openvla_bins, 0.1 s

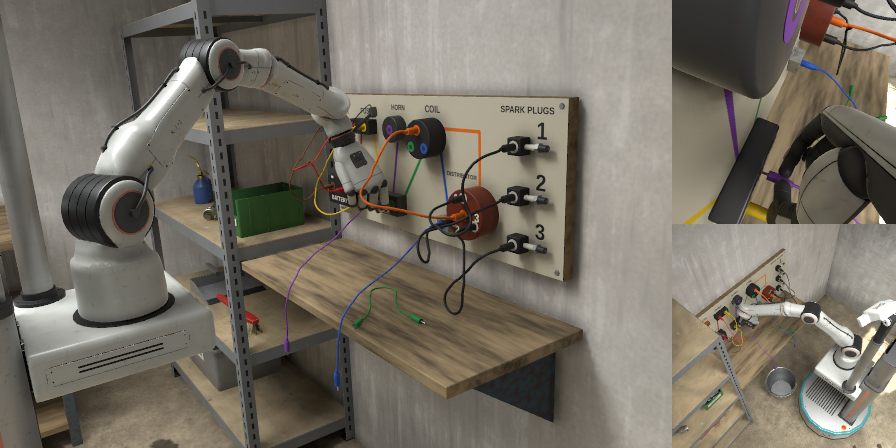R 97 -44 1625, 11 70 70, 48 58 -66, 0, tips 25 52 154, 27 77 156, 9 64 89, -14 62 79, -31 60 72. Base. Camera 1315, -7 -96 -26

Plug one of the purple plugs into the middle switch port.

128 128 128 128 128 128 0 128 128 128 128 128 128 128 128 128 128 128 128 128 128 128 128 128 128
